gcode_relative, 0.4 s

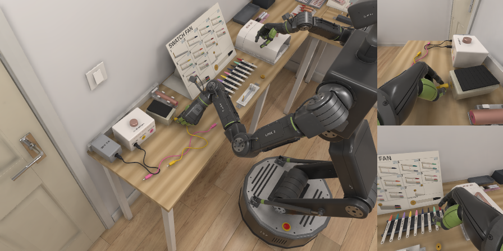R 463 -227 181, 29 53 -80, 88 -48 0, 17, tips 15 25 125, 15 69 125, 7 43 75, -10 40 66, -22 39 60. L 565 290 30, 58 17 -80, 27 -96 -1, 0, tips 15 -35 124, 16 -55 126, 7 -45 63, -10 -42 56, -22 -42 51. Base. Camera 32 957 1119, 35 -49 -80, -81 -59 1

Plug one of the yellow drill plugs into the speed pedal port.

T1 G91 G1 X0.0 Y0.0 Z0.0 A0.0 B0.0 C0.0 S17.2
T2 G91 G1 X13.0 Y1.3 Z0.0 A-0.1 B-0.3 C1.2 S0.0
T2 M100 (thumb) 1.1 -4.6 -2.5
T2 M100 (index) 1.4 4.6 -3.1
T2 M100 (ring) -0.4 -1.2 -0.7
